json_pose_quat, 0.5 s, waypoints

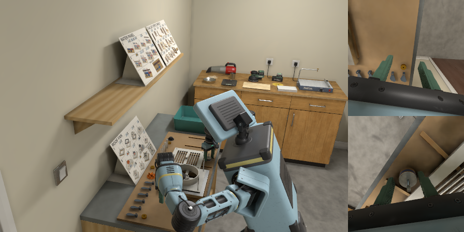R 335 -356 38, 0 1 -100, 58 82 1, 52. L 424 282 182, 1 1 -100, 9 100 1, 58. Base. Camera 33 1363 1141, 28 -86 -42, -95 -32 2
{"right": {"position": [0.335, -0.356, 0.038], "rotation": [0.000, -0.303, -0.953, -0.007], "gripper": 0.052}, "left": {"position": [0.424, 0.282, 0.182], "rotation": [0.004, 0.046, 0.999, 0.007], "gripper": 0.058}, "base": [0.000, 0.000, 0.000]}

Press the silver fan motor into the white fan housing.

{"right": {"position": [0.335, -0.356, 0.034], "rotation": [-0.001, -0.303, -0.953, -0.005], "gripper": 0.012}, "left": {"position": [0.425, 0.282, 0.182]}}
